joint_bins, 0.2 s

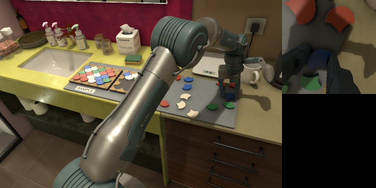R joints 20 51 70 -12 55 163, 673 -284 847, 0 -18 -98, 5 -98 18, 37. Torso joints 109. Base. Camera -76 -242 1500, 65 37 -67, 40 -91 -12

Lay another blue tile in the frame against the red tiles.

128 124 129 129 130 126 88 128 128 128 128
